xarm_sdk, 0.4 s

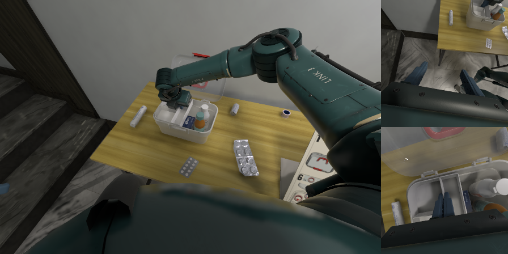R 599 -152 853, 34 -27 -90, -62 -78 0, 1. L 377 350 988, 45 -45 -77, -71 -71 1, 80. Base. Head -19 51. Camera 101 -25 1348, 59 -21 -78, -33 -94 0
right.set_servo_cartesian([599.3, -152.5, 853.1, 179.7, -25.9, -38.4])
right.set_gripper_position(9)
left.set_servo_cartesian([377.3, 349.7, 988.2, 179.4, -39.6, -44.6])
left.set_gripper_position(617)
base.move(0.0, 0.0, 0.0)
head.move(-19.2, 51.2)

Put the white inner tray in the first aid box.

right.set_servo_cartesian([600.9, -150.9, 842.1, 179.8, -25.9, -38.3])
right.set_gripper_position(0)
left.set_servo_cartesian([377.2, 349.8, 988.2, 179.4, -39.6, -44.6])
base.move(-0.1, 0.0, 0.0)
